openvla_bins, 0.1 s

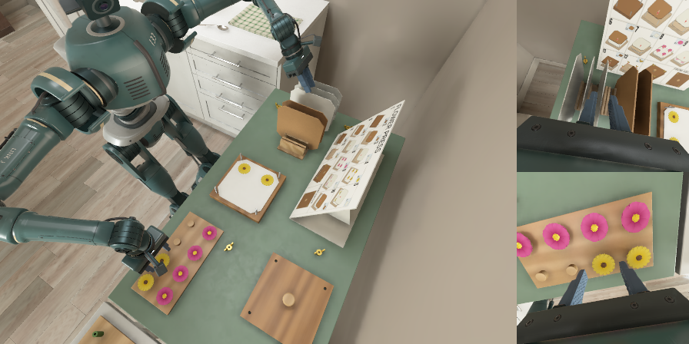R -291 251 767, 1 52 85, -50 74 -45, 58. L 179 -300 920, 50 67 54, -51 74 -45, 22. Base. Camera 1680, -1 -52 -85

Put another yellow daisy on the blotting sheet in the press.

128 128 128 128 128 128 135 128 128 128 128 128 128 51 128 128 128
